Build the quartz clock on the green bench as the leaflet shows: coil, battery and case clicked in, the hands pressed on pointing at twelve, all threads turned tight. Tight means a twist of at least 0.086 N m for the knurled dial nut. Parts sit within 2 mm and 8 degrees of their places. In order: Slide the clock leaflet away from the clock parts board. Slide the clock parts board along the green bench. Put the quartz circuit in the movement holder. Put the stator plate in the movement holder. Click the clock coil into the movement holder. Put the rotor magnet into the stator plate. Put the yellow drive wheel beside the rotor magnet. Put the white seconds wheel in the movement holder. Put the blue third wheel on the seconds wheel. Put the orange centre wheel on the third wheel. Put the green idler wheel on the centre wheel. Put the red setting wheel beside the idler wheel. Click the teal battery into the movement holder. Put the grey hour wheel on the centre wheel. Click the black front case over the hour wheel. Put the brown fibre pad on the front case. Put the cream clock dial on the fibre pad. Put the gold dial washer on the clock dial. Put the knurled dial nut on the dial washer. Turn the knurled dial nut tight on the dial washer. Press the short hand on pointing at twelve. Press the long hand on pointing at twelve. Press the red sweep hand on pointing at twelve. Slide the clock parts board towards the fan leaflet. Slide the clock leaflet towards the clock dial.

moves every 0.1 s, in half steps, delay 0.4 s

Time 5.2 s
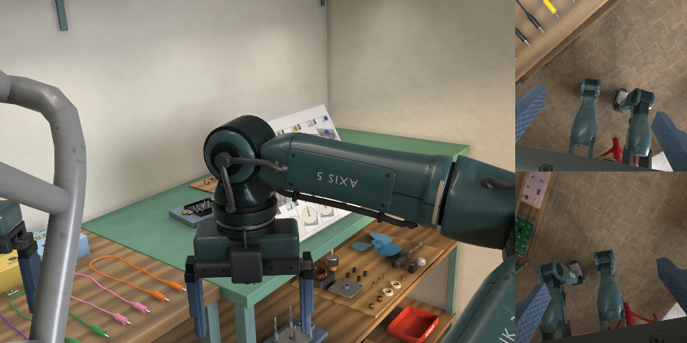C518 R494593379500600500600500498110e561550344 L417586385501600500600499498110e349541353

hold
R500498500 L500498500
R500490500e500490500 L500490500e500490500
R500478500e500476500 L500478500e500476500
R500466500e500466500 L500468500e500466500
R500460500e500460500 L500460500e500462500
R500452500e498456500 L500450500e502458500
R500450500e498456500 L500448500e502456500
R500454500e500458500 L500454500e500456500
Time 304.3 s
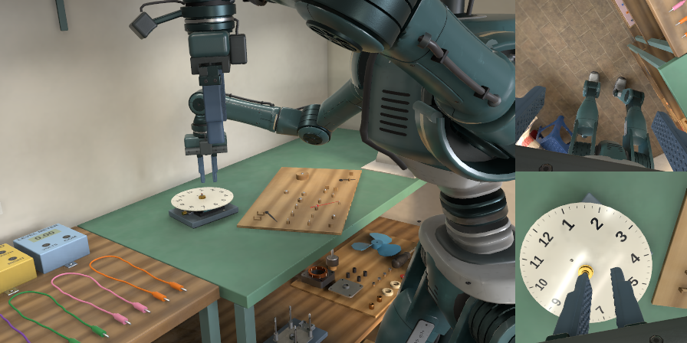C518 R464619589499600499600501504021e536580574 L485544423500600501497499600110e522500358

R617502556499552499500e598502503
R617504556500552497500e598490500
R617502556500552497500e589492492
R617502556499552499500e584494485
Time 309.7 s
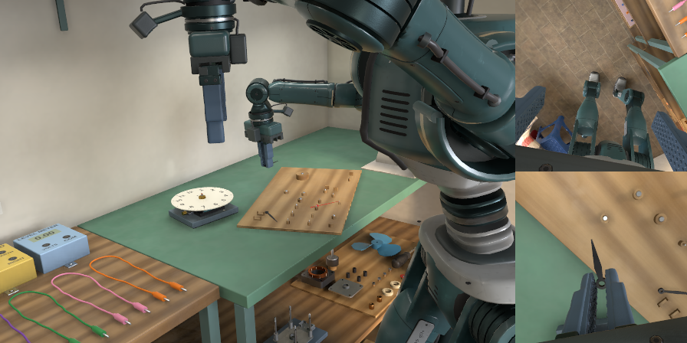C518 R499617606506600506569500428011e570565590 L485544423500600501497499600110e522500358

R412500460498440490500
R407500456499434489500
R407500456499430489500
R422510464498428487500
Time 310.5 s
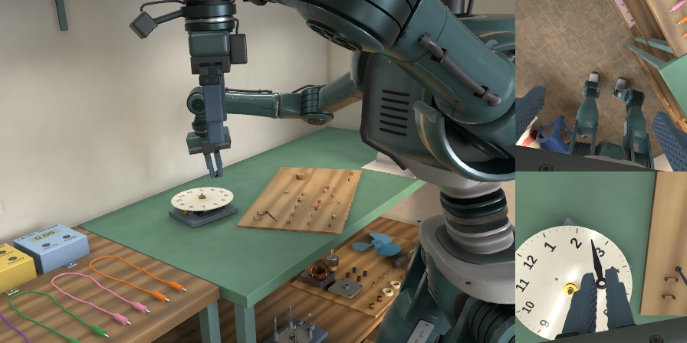C518 R464617590511599512599488506011e533570579 L485544423500600501497499600110e522500358

R500514500
R500508500
R500506500
R500504500
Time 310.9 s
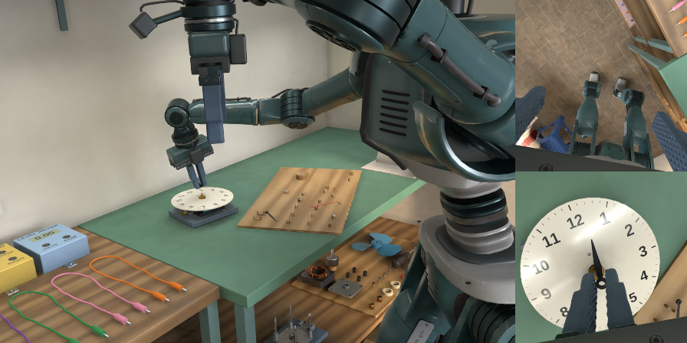C518 R455623586515597517580478556011e522569571 L485544423500600501497499600110e522500358

hold
hold
R500506500497498500500
R500512500494494500500
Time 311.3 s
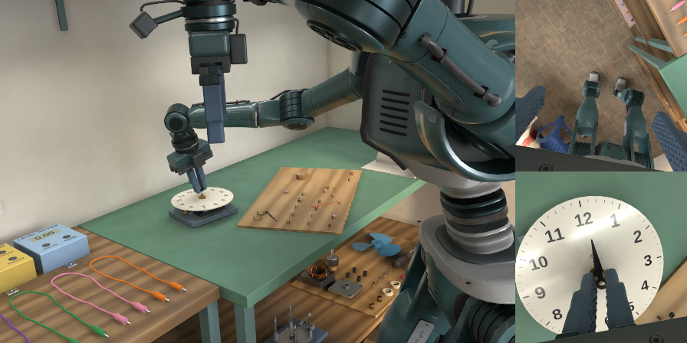C518 R455625586515597518575476562011e522570571 L485544423500600501497499600110e522500358

R499512499
R500508497
R500506500499500499500
R500504500
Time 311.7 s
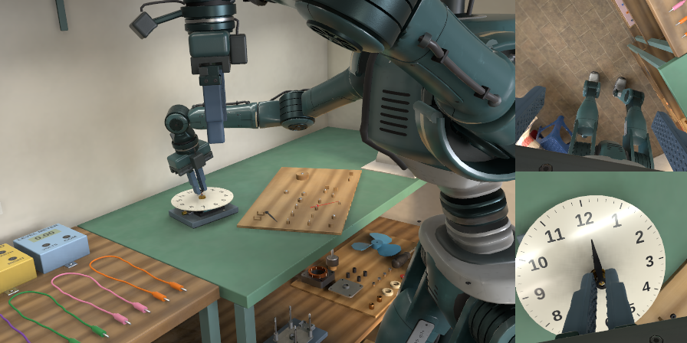C518 R455626586515597517574477563011e522570571 L485544423500600501497499600110e522500358

R499502499
R500502500
R501502501
hold
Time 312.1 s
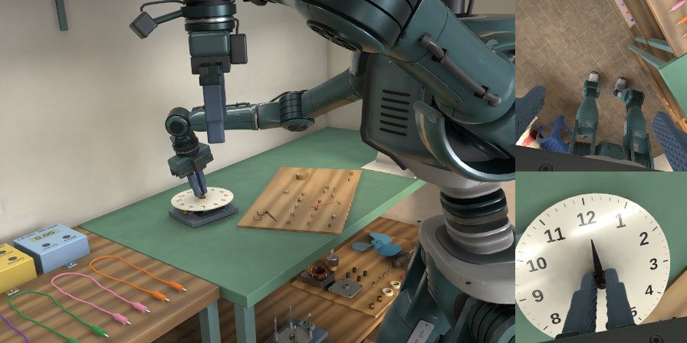C518 R455628586515598515573478565011e522570570 L485544423500600501497499600110e522500358

R503502503
hold
R503502503497500503500
R503502503495500506500
